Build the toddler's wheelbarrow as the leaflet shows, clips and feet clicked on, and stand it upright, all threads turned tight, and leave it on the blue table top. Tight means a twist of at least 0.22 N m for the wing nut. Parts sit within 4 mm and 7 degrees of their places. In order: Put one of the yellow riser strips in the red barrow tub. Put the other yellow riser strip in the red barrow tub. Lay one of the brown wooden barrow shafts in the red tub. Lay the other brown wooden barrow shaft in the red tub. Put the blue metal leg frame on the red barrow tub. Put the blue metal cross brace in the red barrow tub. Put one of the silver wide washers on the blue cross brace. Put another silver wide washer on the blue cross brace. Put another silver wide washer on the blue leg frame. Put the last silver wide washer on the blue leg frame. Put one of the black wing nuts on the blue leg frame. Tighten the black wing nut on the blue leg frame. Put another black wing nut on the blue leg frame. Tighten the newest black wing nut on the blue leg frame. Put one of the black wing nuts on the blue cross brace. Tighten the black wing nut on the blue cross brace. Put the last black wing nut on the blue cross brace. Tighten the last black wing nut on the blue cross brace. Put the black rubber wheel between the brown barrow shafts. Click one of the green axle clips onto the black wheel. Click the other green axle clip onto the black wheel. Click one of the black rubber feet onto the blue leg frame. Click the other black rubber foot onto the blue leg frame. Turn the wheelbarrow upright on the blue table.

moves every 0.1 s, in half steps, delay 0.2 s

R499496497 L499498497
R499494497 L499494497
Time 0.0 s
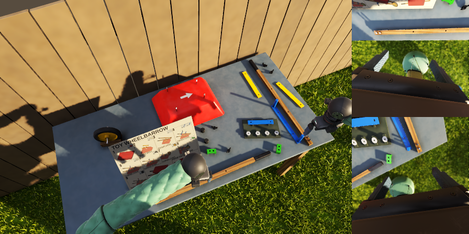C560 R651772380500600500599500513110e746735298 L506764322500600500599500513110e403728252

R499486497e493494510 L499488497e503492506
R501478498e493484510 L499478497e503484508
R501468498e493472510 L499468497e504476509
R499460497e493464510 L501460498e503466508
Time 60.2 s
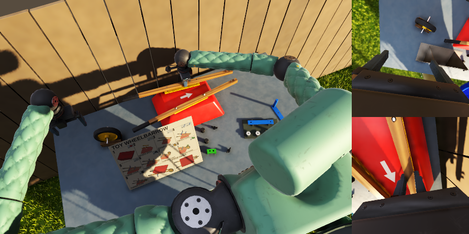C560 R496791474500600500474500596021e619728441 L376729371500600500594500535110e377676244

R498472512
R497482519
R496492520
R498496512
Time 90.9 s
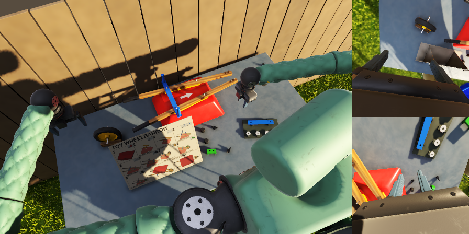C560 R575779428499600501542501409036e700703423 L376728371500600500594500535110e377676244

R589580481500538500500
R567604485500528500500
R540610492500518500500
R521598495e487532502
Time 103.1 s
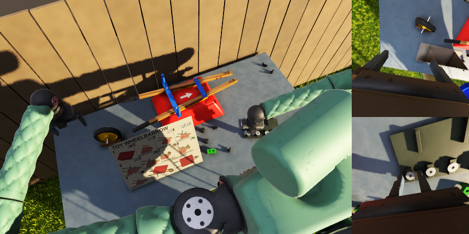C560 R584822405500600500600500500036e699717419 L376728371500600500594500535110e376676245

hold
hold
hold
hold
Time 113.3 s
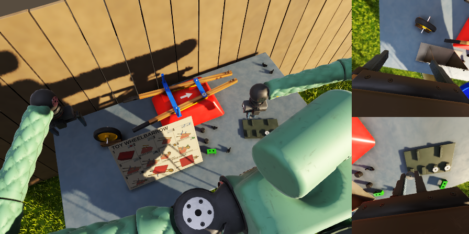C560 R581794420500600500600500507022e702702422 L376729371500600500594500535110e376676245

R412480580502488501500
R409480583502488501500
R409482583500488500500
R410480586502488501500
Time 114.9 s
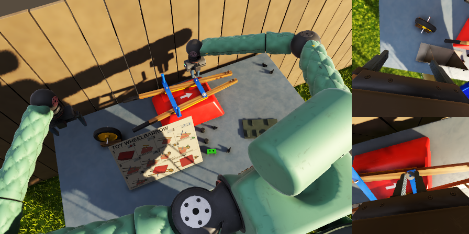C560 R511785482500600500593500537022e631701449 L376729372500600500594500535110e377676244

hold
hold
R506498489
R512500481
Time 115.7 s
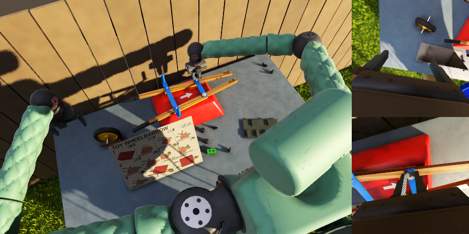C560 R513787480500600500593500537022e633701448 L376729371500600500594500535110e377676244

R501516498
R501516498
R503510499
R503502499
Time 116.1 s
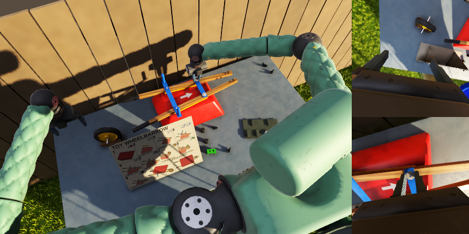C560 R513789479500600500593500537022e633703448 L376729371500600500594500535110e377676244

hold
hold
R504498497500498500513
hold
R503498499
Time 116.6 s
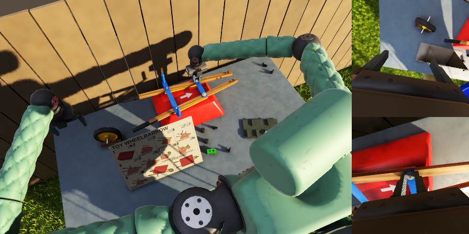C560 R513791479500600500593500537022e633704448 L376728371500600500594500535110e377676244

hold
R501494498
R503480499
R507462495500502500500
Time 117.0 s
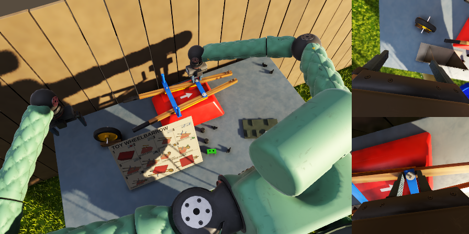C560 R513791479500600500593500537035e633704448 L376729371500600500594500535110e377676244

R525442482500504500500
R549434463500506500500
R576452445500508500500
R595478428500510500500
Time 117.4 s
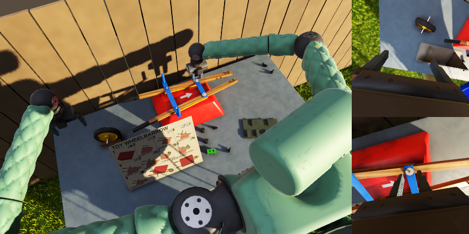C560 R515784478500600500593500536035e636700448 L376729371500600500594500535110e377676244

R602496423498510499500e592496480
R605500422497512501500e592496476
R602500423498512499500
R605500420500512500500
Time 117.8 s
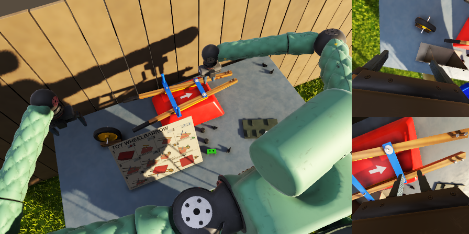C560 R533778464500600501595500530035e656697445 L376728371500600500594500535110e377676244

R601500420500510500500
R603500421498510499500
R603500421498512499500
R601498424498512499500e589490452
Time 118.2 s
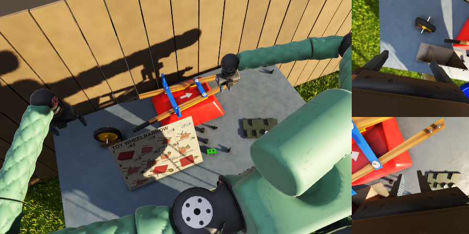C560 R554778448500600501598500522035e678696438 L376728371500600500594500535110e377676244

R602500423498512499500
R602500423500512500500
R604506419498512499500
R602510423498510499500
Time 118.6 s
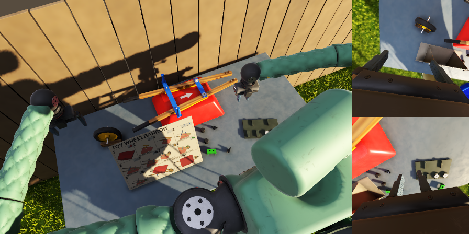C560 R575778432500600500599500513035e698694426 L376728371500600500594500535110e377676244

R598526425500510500500
R593548431500510500500e569500430
R575574443498508499500e544508451
R560596455498506499500e526518468
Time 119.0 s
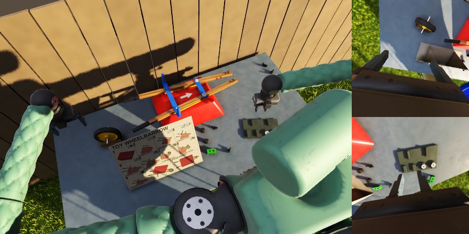C560 R597781416500600500600500505035e719693410 L376728371500600500594500535110e376676244

R538606470500504500500
R522602484
R508576493
R504550497
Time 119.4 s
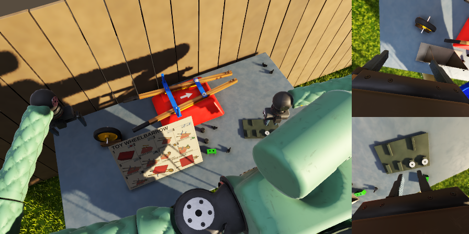C560 R609800406500600500600500501035e725697401 L376728371500600500594500535110e376676245

R503522499
hold
hold
hold
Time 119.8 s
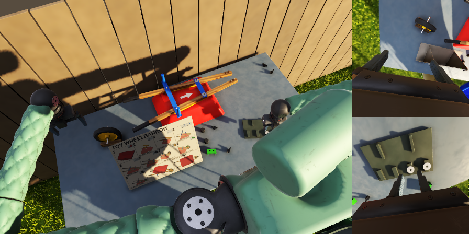C560 R610812406500600500600500500035e723702402 L376729372500600500594500535110e376676245

hold
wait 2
R501500498
hold
hold
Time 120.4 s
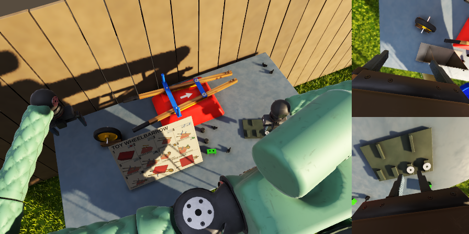C560 R610812406500600500600500500035e723702402 L376729371500600500594500535110e376676245

hold
R503508499
R504520497
R504534497
R501540498
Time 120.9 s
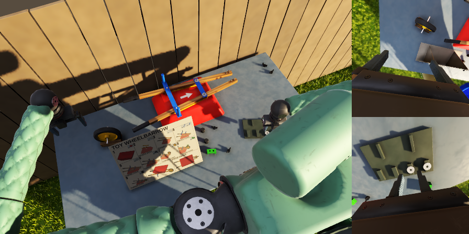C560 R610813405500600500600500500035e723702403 L376728371500600500594500535110e376676245

R501536498e483514516
R501526498
R503512499
hold
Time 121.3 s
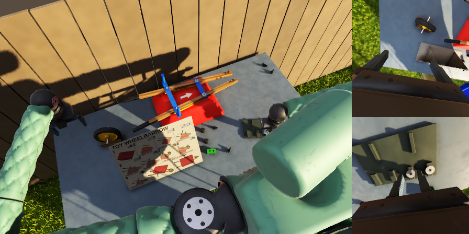C560 R610821405500600500600500500035e721705404 L376728371500600500594500535110e376676245

hold
R503498499500502500465
hold
R500498500500500500500
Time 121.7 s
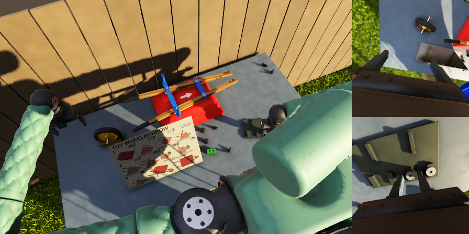C560 R610822405500600500600500500035e720706405 L376728371500600500594500535110e376676245

hold
hold
hold
hold
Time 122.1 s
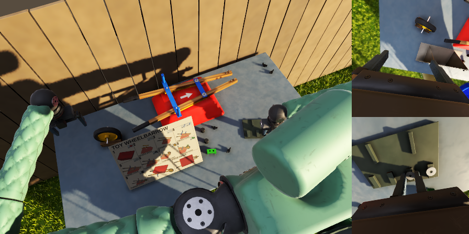C560 R610822405500600500600500500023e720706405 L376729371500600500594500535110e376676245

hold
R503482499
R503462499
R503430499
R502402501
R493384505500504500500
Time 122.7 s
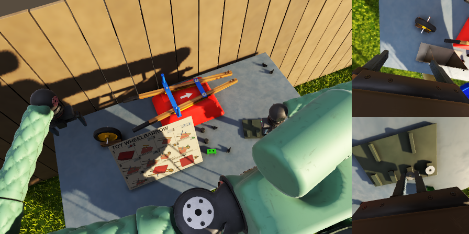C560 R610819405500600500600500500023e721704404 L376729371500600500594500535110e376676245

R485378510500510500500e509458500
R470382523500516500500e493466517
R455392535500522500500e474474536
R435412547500532500500
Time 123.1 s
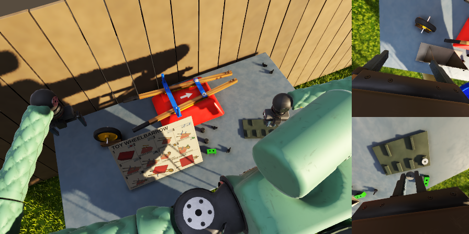C560 R608796406500600500600500496023e726696401 L376728371500600500594500535110e376676245

R421432560500540500500
R407454569499546502500
R401472572499550502500
R399488571500552500500e398516582
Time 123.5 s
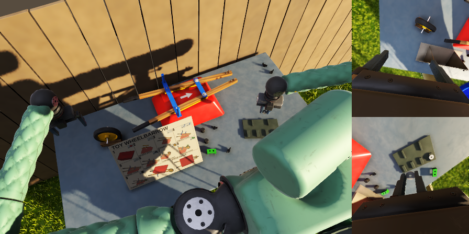C560 R595777416500600500597500475023e718692411 L376729371500600500594500535110e376676245

R398494569502554501500
R394498564502556501500
R391498560502560501500
R392498551502562501500
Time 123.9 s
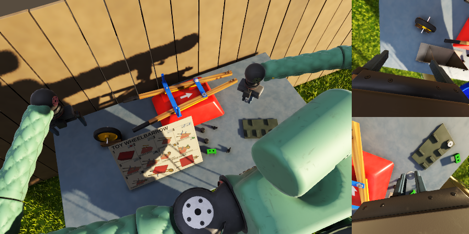C560 R574774431500600499581499441023e698695426 L376729372500600500594500535110e376676245

R391498544502564501500e385524550
R392498534502566501500e386522544
R397498525502566501500
R402498514502566501500
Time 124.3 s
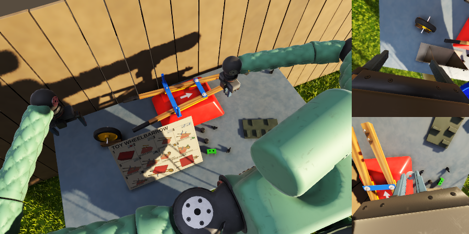C560 R550774443500600499546499411023e675701438 L376729371500600500594500535110e377676244

R403498508502566501500
R406498498502568501500
R406498489500568500500
R413496481500566500500
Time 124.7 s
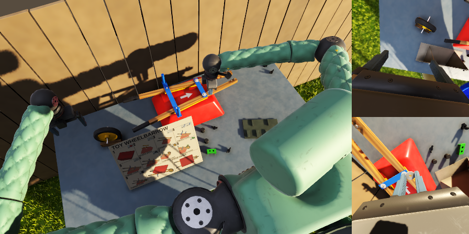C560 R528774446500600500500500400023e654706444 L376729371500600500594500535110e377676244

R414498475502568501500
R417496468502568501500e409524502
R420498458501568503500e409526497
R423498453502568501500
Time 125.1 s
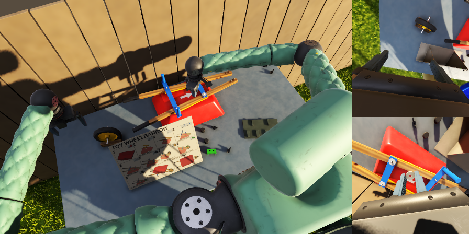C560 R508774443501600500452500412023e634712446 L376729371500600500594500535110e377676244

R428504448500566500500
R440528455500554500500
R460556465500540500500
R480558478501522503500
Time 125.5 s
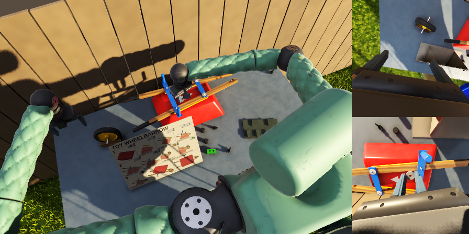C560 R491774433500600500416500446023e617717445 L376728371500600500594500535110e377676244

R495542493501508503500
R504520500
hold
hold
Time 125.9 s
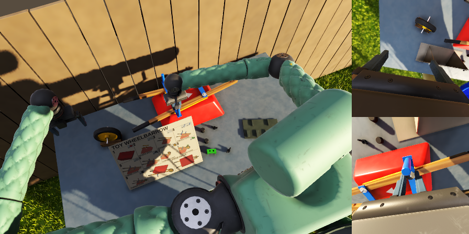C560 R485785429500600500407500463023e611725441 L376729371500600500594500535110e376676244

R501496498
hold
hold
hold
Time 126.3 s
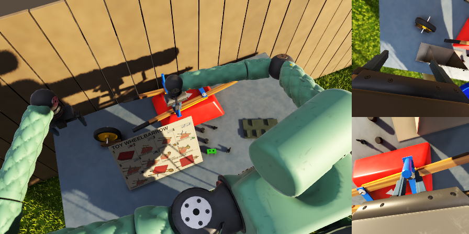C560 R485786429500600500407500463023e611725441 L376728371500600500594500535110e377676244

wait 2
R504496497
hold
R503496499
hold
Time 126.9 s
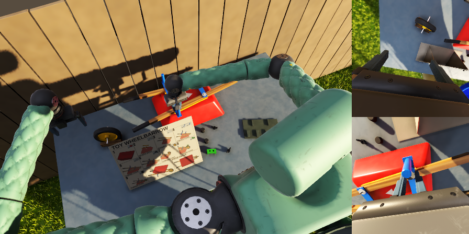C560 R485786429500600500407500463023e611725441 L376728371500600500594500535110e377676244

hold
R498498508
R495498518
R495500518
R496502512
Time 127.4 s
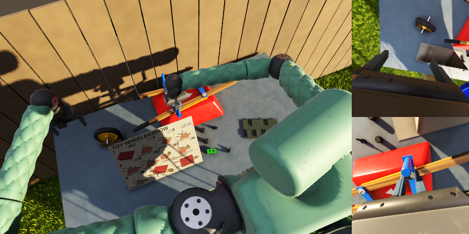C560 R485786430500600500407500463023e611725441 L376728371500600500594500535110e377676244

R499506506
R502508501
R503514499
R503516499
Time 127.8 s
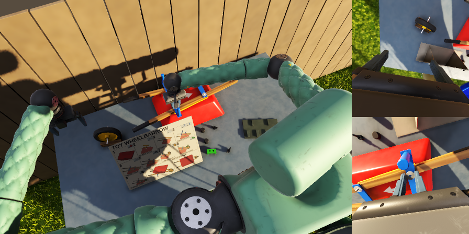C560 R484788433500600500407500463023e610725441 L376729371500600500594500535110e377676244

R503510499
hold
hold
R503498499500500500512
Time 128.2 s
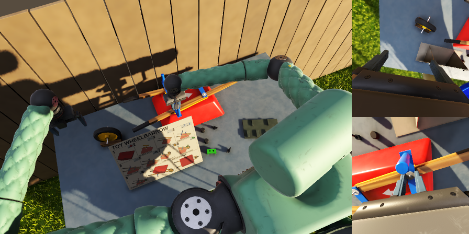C560 R484791433500600500407500463023e610727441 L376728371500600500594500535110e377676244

hold
hold
hold
R502494496
R502480496
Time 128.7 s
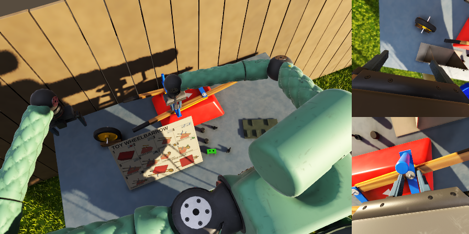C560 R484791433500600500407500463035e610727441 L376729371500600500594500535110e376676244

R507464499
R528442503500502500500
R554432508500506500500
R589448511500508500500
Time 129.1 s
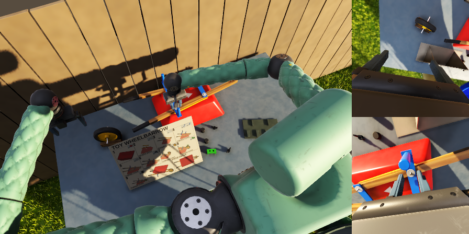C560 R484786433500600500407500463035e611725441 L376729371500600500594500535110e377676244

R616480511500510500500
R627498508500512500500
R628498506500512500500
R624498500498510499500e609490487
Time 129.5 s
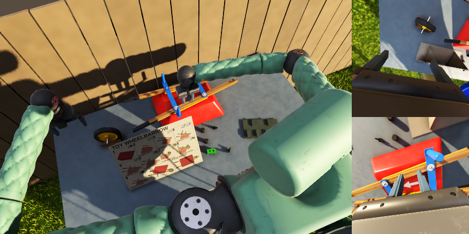C560 R504778435500600500405500469035e627721443 L376728371500600500594500535110e377676244

R626498496498510499500e611486482
R625498489500510500500
R630498485500510500500
R626498480498510499500
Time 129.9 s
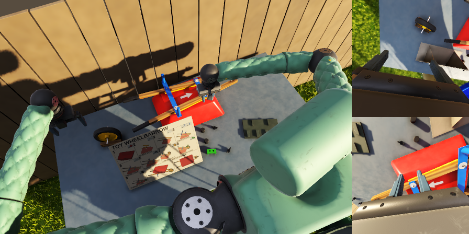C560 R530778435500600500403500477035e653719440 L376729371500600500594500535110e377676244

R623498477498510499500
R624500470501510498500e608476453
R621500467501508498500
R623498463498508499500
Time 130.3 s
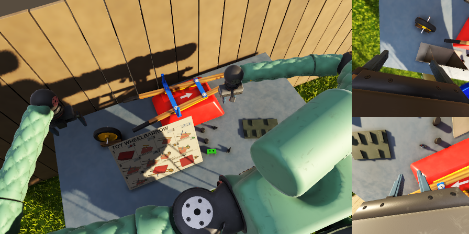C560 R556778431499600500401499484035e680716431 L376728371500600500594500535110e377676244

R621498460498510499500
R623498456500510500500
R620500452500508500500
R616502451500508500500
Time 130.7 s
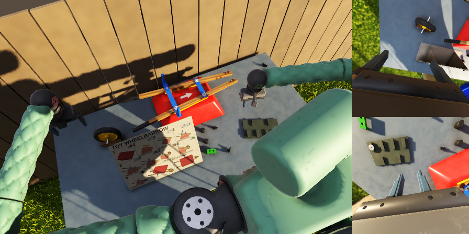C560 R582778423500600500400500490035e704709418 L376728371500600500594500535110e377676244

R614508447498508499500
R608526449498508499500
R599548453500506500500
R583576462500506500500
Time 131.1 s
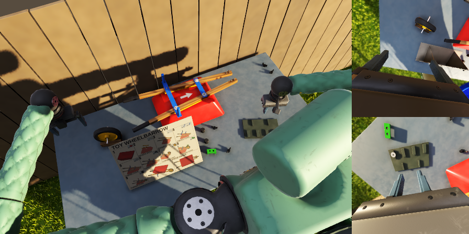C560 R606779413500600500400500496035e727700399 L376728371500600500594500535110e376676244

R562598472
R539610482e499520497
R519604490500502500500e485532515
R506576497e484532518
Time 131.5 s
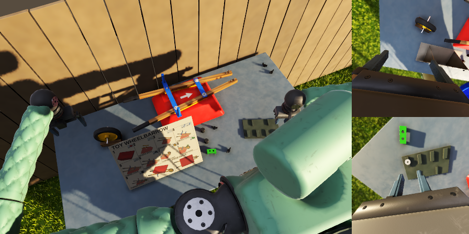C560 R622797406500600500400500500035e737695385 L376728371500600500594500535110e376676245

R504546497
R502522496
hold
hold
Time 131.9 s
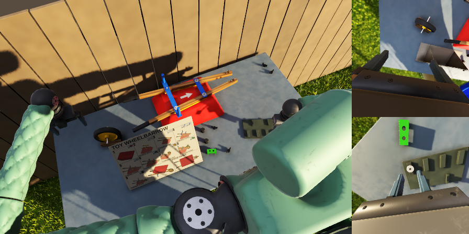C560 R623812405500600500400500501035e735700387 L376729372500600500594500535110e376676245

hold
hold
hold
hold
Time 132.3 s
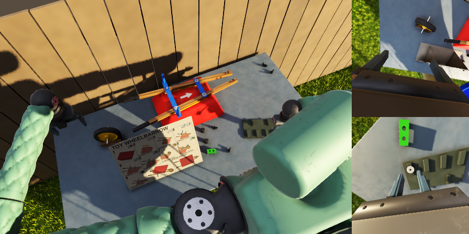C560 R623812405500600500400500501035e735701387 L376728371500600500594500535110e376676245

hold
R501500498
hold
hold
hold
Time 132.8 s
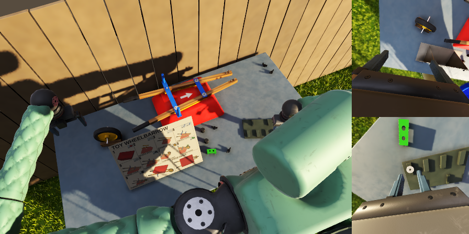C560 R623812405500600500400500501035e735701387 L376728371500600500594500535110e376676245

R503508499
R503520499
R503532499
R503540499
R503536499
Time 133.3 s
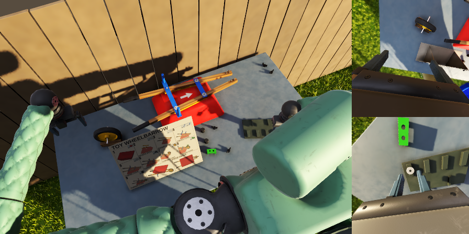C560 R623815405500600500400500501035e734702388 L376728371500600500594500535110e376676245

R501524498
R501512498
hold
R503498499
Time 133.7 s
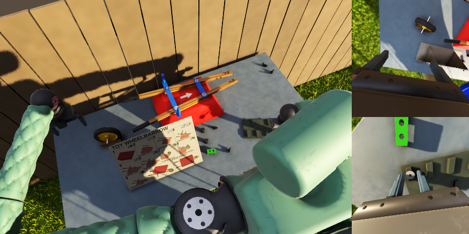C560 R623822405500600500400500501035e732706389 L376728371500600500594500535110e376676245

R503498499500500500465
hold
R501498498
hold
hold
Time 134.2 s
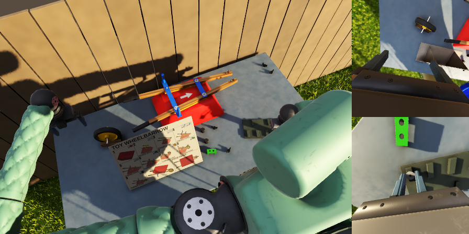C560 R623822405500600500400500501023e732706389 L376728371500600500594500535110e376676245

hold
R501480498
R500458500
R493424501
R481398501500498500500
